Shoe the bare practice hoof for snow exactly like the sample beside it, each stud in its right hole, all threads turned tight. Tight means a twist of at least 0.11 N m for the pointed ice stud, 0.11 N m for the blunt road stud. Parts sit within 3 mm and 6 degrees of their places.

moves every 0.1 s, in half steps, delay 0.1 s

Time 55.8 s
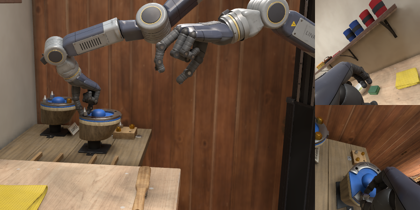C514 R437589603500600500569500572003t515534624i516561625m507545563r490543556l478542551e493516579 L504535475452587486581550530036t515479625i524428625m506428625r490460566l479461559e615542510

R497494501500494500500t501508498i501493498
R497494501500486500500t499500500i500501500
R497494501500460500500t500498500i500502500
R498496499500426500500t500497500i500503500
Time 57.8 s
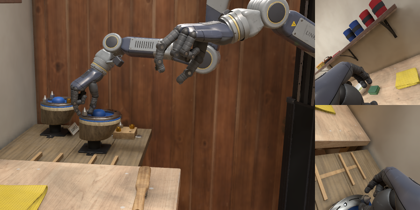C514 R437589602501600500416501446012t515527624i516566625m506544574r490540565l478539560e531543599 L504535475452587486581550530036t515479625i524428625m506428625r490460566l479461559e614542510

R503498504498398499500
R501496503500398500500
R501496503500398500500
R504498502500402500500
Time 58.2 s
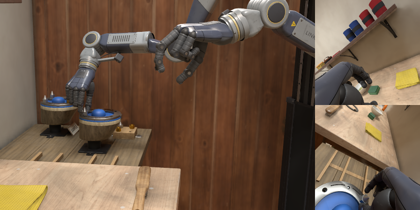C514 R437589602500600500479500402013t515527624i516566625m506544574r490540566l479539560e511535607 L504535475452587486581550530036t515479625i524428625m506428625r490460566l479461559e615542510

R504498502500408500500
R504496500500440500500
R504496500
hold
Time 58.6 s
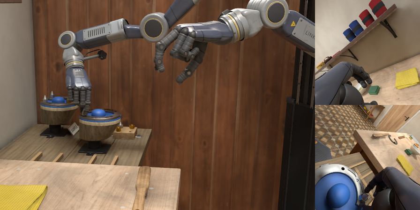C514 R436588603500600500541500409013t515527624i516566625m506544574r490540566l479539560e494520612 L504535475452587486581550530036t515479625i524428625m506428625r490460566l479461559e615542510

hold
R504500500500500500500
R503500499t500503500i499498500
R501498498500502500500t500504500i500496500
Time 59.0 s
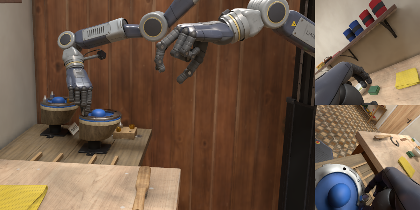C514 R437588603500600500542500409013t515527624i516566625m506544574r490540566l479539560e494520612 L504535475452587486581550530036t515479625i524428625m506428625r490460566l479461559e615542510

R503500499t500504500i500496500
R503500499500504500500t500504500i500495500
R504500500500508500500t500503500i500496500
R504498500500516500500t500499500
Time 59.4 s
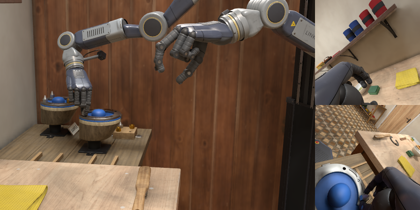C514 R437589603500600500540500408007t515531624i515562625m506544574r490540566l479539560e494520612 L504535475452587486581550530036t515479625i524428625m506428625r490460566l479461559e615542510

R503500499500528500500t501506498i501494498r500500499l500500499
R504500497500556500500t502514496i502487495m500500497r500500497l501500497
R503500499502586501500t502520493i503482492
R503498499502602501500i503483493m500500497r500500497
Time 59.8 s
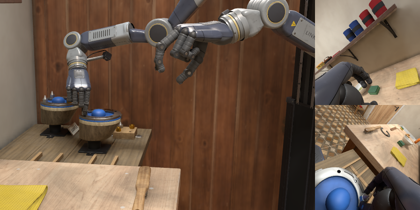C514 R437589603500600500516500401005t515532624i516559625m506544573r490540565l479539559e501527611 L504535475452587486581550530036t515479625i524428625m506428625r490460566l479461559e615542510

R504498497499608502500t503519493m500500497r500500497l501500497
R504498497499610502500m500500497
R502498496500608500500m500500497r500500497
R502498496500604500500m500500497r500500497l500500498
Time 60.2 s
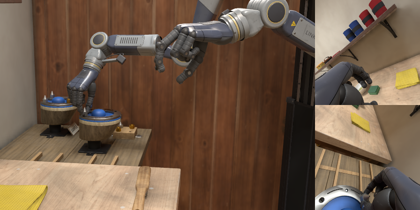C514 R437589603500600500439500421004t513533624i516559625m506544569r491540561l480539555e523540603 L504535475452587486581550530036t515479625i524428625m506428625r490460566l479461559e615542510

R503498495499598502500
R503498495500592500500t505519494m500500497r499501498l500500498e552508468
R503498495500590500500e530504464
R500498496502588501500t505518494m500500497r500501499l500501499e516500465
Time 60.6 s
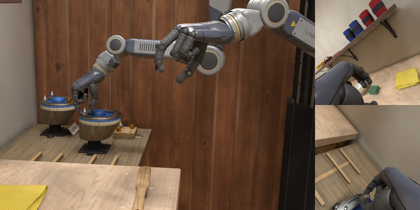C514 R437589603501600499401500485003t514534623i516560625m506544566r490540558l479539553e538544596 L504535475452587486581550530036t515479625i524428625m506428625r490460566l479461559e614542510

R500496496502588501500e499496459
R501498494502590501500m500501498r500501499l500501499
R499498493501596498500
R498498495501602498500
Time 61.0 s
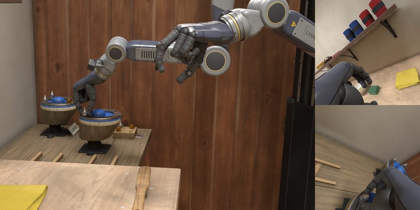C514 R437589603500600499414500550004t515534624i516560625m506545563r490541557l479540552e539544589 L504535475452587486581550530036t515479625i524428625m506428625r490460566l479461559e614542510

R498498495503606499500r499501499l500501499
R498498495501610498500e405446431
R498498495500610500500
R498496495501608498500
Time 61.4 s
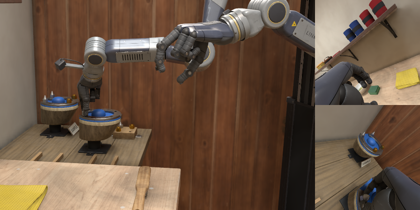C514 R437589603500600499477501597004t515534624i516560625m506545563r490542556l478541551e523536576 L504535475452586486581550530036t515479625i524428625m506428625r490460566l479461559e614542510

R499496497501604498500
R499498497500596500500
R499496497498580499500
R498494499499544497500
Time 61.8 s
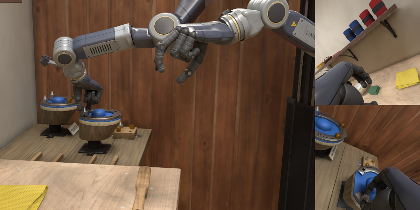C514 R437589603499600500553500585004t515534624i516560625m506545563r490542556l478542551e499521574 L504535475452587486581550530036t515479625i524428625m506428625r490460566l479461559e615542510

hold
R499494497500500500500
hold
hold
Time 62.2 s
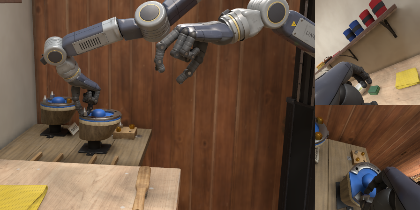C514 R437589603500600500569500572004t514534624i516560625m506545563r490542556l478542551e493515578 L504535475452587486581550530036t515479625i524428625m506428625r490460566l479461559e615542510

R498496499498492499500t503512496i502488496r500501500
R498496499500482500500t500503499i500497499r500501500
R499496497500450500500t500499500i500501500r500499500
R499496497500418500500t500497500i500502500r500499500
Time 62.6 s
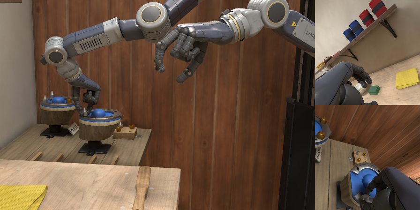C514 R437589603500600500565500576005t515534624i515561625m506545563r490543556l478542551e494516577 L504535475452587486581550530036t515479625i524428625m506428625r490460566l479461559e615542510

R501496498500402500500t500496500i500503500e604572473
R503494499500398500500
R501496498500398500500
R500498500500400500500
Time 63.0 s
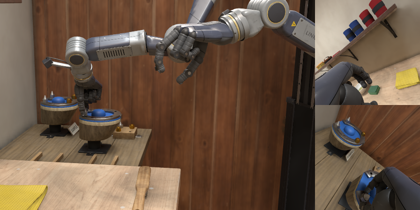C514 R437589603500600500501500600011t515530624i515565625m506545563r490542556l478542551e516532572 L504535475452587486581550530036t515479625i524428625m506428625r490460566l479461559e615542510

R502498501499400502500
R502498501499398502500t500499500i500499500m500500502r500500502l500499501
R502498501500400500500i499500500m500498504r500500504l501497503
R502498501500404500500i500501500m500499503r500499503l501498505
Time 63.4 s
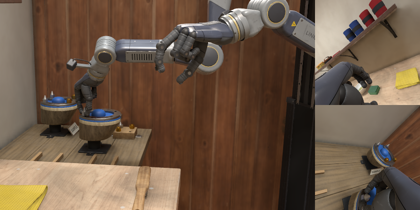C514 R437589602500600500431500572011t514529624i515565625m506545563r490542556l478541551e535542583 L504535475452587486581550530036t515479625i524428625m506428625r490460566l479461559e614542510

R501498503500408500500t501499501m500499506r500499506e521510551
R502500501499410502500e504506549
R504502502498410499500m500500503r500500504l500500502e488502537
R504500502498410499500m500500502r500500502e467496530
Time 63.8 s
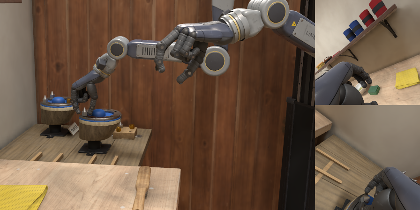C514 R437589602500600501400500508012t515528624i515566625m506543569r490540563l479539556e540545594 L504535475452587486581550530036t515479625i524428625m506428625r490460566l479461559e614542510

R501500503498408499500m500500502r500500502l500500502
R501500503498402499500
R501498503500398500500m500500502l501500502
R503498504500398500500m500500502r500500501
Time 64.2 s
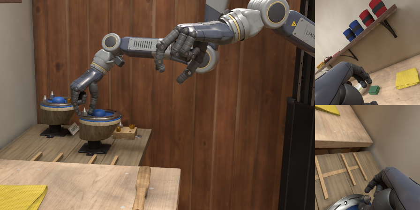C514 R437589602500600500419501441012t515528625i515566625m507543571r490540565l478539558e529543599 L504535475452587486581550530036t515479625i524428625m506428625r490460566l479461559e614542510

R503498504498398499500m500500502
R501496503498398499500
R501496503500400500500
R503496504500402500500
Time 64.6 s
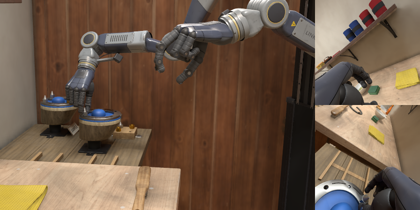C514 R437589602500600500484500401012t516527625i515566625m507543573r490540566l479539559e509533607 L504535475452587486581550530036t515479625i524428625m506428625r490460566l479461559e615542510

R504496502500416500500
R504498500500454500500
R505498498500486500500
hold
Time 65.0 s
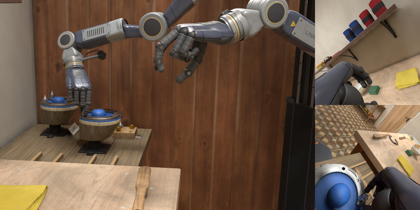C514 R436589603500600500541500409012t516527625i515566625m507543574r490540566l479539559e494520611 L504535475452587486581550530036t515479625i524428625m506428625r490460566l479461559e615542510

R504498500
Rt500506500i500496500
R503500499500502500500
R503500499500504500500t499506500i500495500
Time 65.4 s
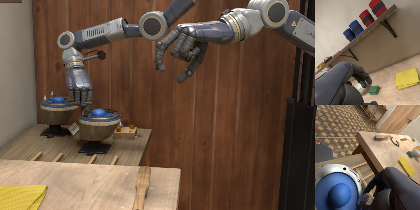C514 R437589603500600500542500409011t516529625i515566625m507543574r490540566l479539559e494520611 L504535475452587486581550530036t515479625i524428625m506428625r490460566l479461559e615542510

R503500499500504500500t499501499i500495500
R504500500500508500500i500495500
R505500498500518500500t500507498i500496499
R503500499500538500500t502515496i502490496m500500498r500500497l500500498
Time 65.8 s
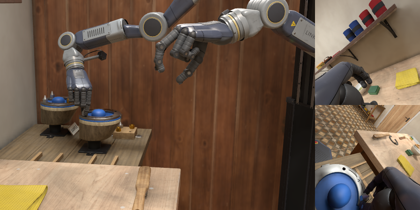C514 R437589603500600500538500408006t515531624i515561626m507543574r490540566l479539559e495521611 L504535475452587486581550530036t515479625i524428625m506428625r490460566l479461559e615542510

R501500498501570503500t503522493i503484493m500500497
R504498497501596503500t503523492i503482493m500500497r500500497l501500497
R504498497500608500500m500500497r500500497
R502498496500610500500t503521492m500500497r500500497l501501498
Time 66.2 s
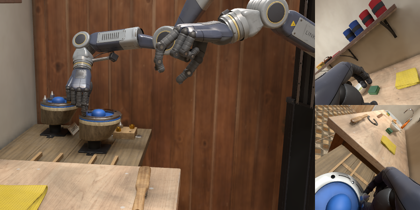C514 R437589603500600500490500401003t514533624i516560625m507543571r490540563l479539557e508533608 L504535475452587486581550530036t515479625i524428625m506428625r490460566l479461559e615542510

R502498496500608500500m500500497r500500497l500500498
R502498496499608502500t504521493m500500497r500500497l500500498
R503498495499602502500
R503498495499596502500m500500497r500501497l500501498e565514470
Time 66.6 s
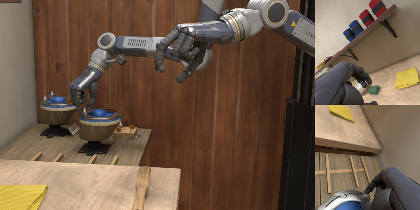C514 R437589603501600500419501441003t514534624i516560625m507544568r490540560l479539554e529543599 L504535475452587486581550530036t515479625i524428625m506428625r490460566l479461559e615542510

R500498496502592501500e544506467
R500498496502588501500e525502468
R500498496502588501500m500501498r500501498l500501499e510498463
R500498496502590501500e491492452
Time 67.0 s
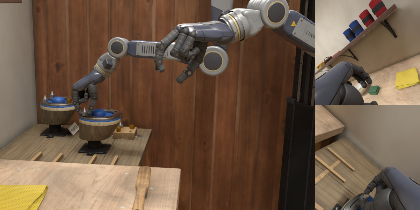C514 R437589603500600500400500508003t514534624i515561625m507544565r490541557l479540552e540544593 L504535475452587486581550530036t515479625i524428625m506428625r490460566l479461559e614542510

R500498496500592500500
R500498496500598500500t504520493r499501499l500501499
R500498496501606498500
R499498497501610498500
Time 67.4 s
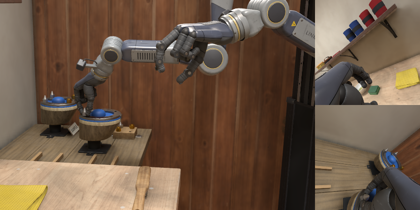C514 R437589603500600499430501571003t514534624i515561625m507545563r490542556l478541551e535542583 L504535475452587486581550530036t515479625i524428625m506428625r490460566l479461559e614542510

R499498497503610499500
R501498498503608499500
R501500498501608498500
R501500498498602499500
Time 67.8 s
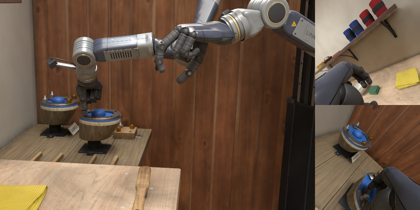C514 R437589603499600500506500600003t515534624i515561625m507545563r490543556l478542551e515531571 L504535474452587486581550530036t515479625i524428625m506428625r490460566l479461559e615542510

R501498498498594499500
R500496500500566500500
R500496500500528500500
hold
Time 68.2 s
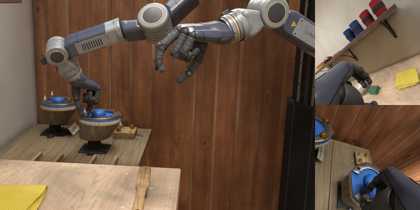C514 R437589603500600500567500575003t515535624i515561625m507545563r490543556l478542551e493515577 L504535475452587486581550530036t515479625i524428625m506428625r490460566l479461559e615542510

R503496499
hold
R503496499500500500500t504518493i503482493
R502496501500496500500t502509497i502491497
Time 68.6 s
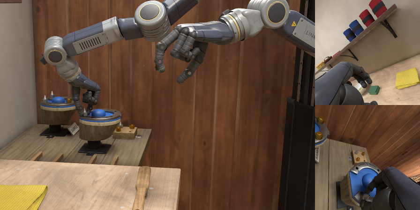C514 R437589603500600500569500573003t515535624i515561625m507545563r490543556l478542551e493515578 L504535475452587486581550530036t515479625i524428625m506428625r490460566l479461559e615542510

R502496501500490500500t499500500i500501500
R503496499500464500500t500498500i500501500
R503496499500428500500t500497500i500502500e576556454
R503498499500406500500t500496500i500503500
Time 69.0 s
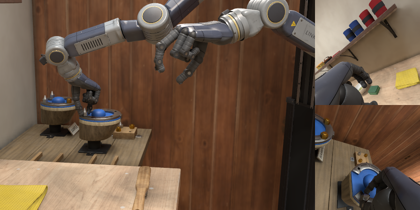C514 R437589603500600500559500581006t515533625i515563626m507545563r490543556l478542551e497518575 L504535475452587486581550530036t515479625i524428625m506428625r490460566l479461559e615542510

R503496499500398500500t500494500i500504500m500500502r500499502l500499502
R503496499500398500500t500496500i500503499m500497504r500499503l500499503
R502498501500400500500m500498508r500498507l501498506
R501500503499398502500i500499500m499499507l501499504
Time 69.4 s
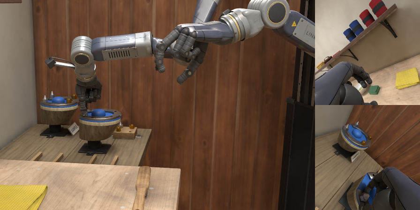C514 R437589602501600500488500599013t515528624i515567626m507544565r490542557l478541552e519533571 L504535474452587486581550530036t515479625i524428625m506428625r490460566l479461559e615542510

R501500503499398502500m499501506r500500503
R502498501500400500500m500500502r500500502l500500502
R502498501500402500500m500501502r500500502
R502498501499406502500e526512554
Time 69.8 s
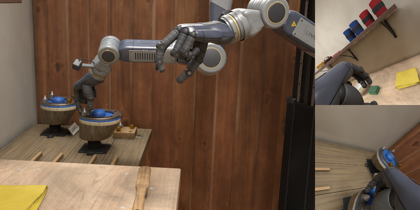C514 R437589602501600500422500562012t515527624i515567626m506543573r490541563l478540557e536543583 L504535475452587486581550530036t515479625i524428625m506428625r490460566l479461559e614542510

R504500502499410502500r500500502l501500501e510508550
R504502502500412500500l501500501e491502540
R503502504498410499500e471498535
R503500504498408499500r500500501l500499501
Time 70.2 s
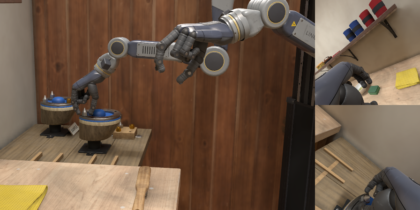C514 R437589602500600501400500496013t515527624i515567626m506543574r490540565l479540558e539544594 L504535475452587486581550530036t515479625i524428625m506428625r490460566l479461559e614542510

R503500504498404499500
R501498503500400500500
R500498504500398500500
R501498503500398500500
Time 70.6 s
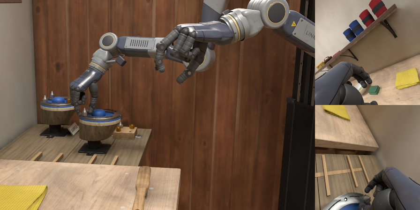C514 R437589602500600501428500431013t515527624i515567626m506543574r490540566l478539560e526542598 L504535475452587486581550530036t515479625i524428625m506428625r490460566l479461559e614542510

R503496504500398500500
R504496502500400500500
R502498501500402500500
R504498502500408500500
